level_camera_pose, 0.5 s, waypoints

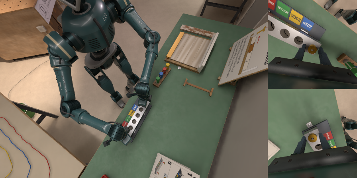R -150 770 52, 1 100 0, -71 0 70, 44. L -28 771 259, 0 100 0, 24 0 97, 44. Base. Camera 1663, -12 90 42, 99 13 0
R463693263501600500429500570044 L493693315500600500524500597044 B500500500

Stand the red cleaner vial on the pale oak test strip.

R463690263501600501400501493044 L493688315499600499445500583044
